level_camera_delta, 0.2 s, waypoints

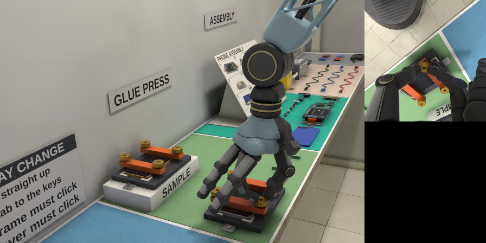R 137 423 706, -6 100 -3, -94 -6 -33, 12, tips 0 -22 174, 30 119 162, 0 14 175, -30 119 162. Base. Camera 1334, -2 34 94, 100 7 0

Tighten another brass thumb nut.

R500500500500517500488t500520492i500492506m500472486r500492506 B500500500
